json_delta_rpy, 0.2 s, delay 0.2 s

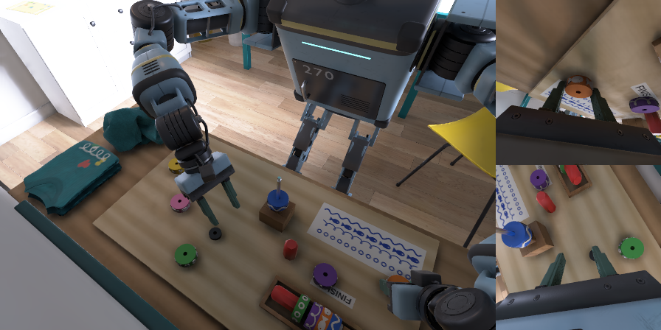R 585 -51 886, 12 48 -87, 97 -25 -1, 51. L 518 324 834, -44 -25 -86, 50 -87 0, 49. Base. Camera 818 192 1416, -53 -39 -75, -55 84 -4

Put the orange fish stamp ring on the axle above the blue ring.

{"right": {"position": {"x": 4.9, "y": -1.7, "z": -2.1}}, "left": {"position": {"x": 0.1, "y": -0.2, "z": -0.3}, "grip": 0.35}}
